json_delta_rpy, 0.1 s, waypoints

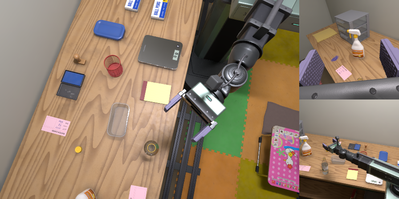R 667 -258 453, 82 -57 -2, -57 -82 0, 94. Camera 752 -324 935, -25 -6 -97, -25 97 0

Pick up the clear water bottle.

{"arm": {"position": {"x": 0.0, "y": 0.0, "z": -50.0}, "rotation": {"roll": 0.0, "pitch": -0.8, "yaw": -0.4}}}
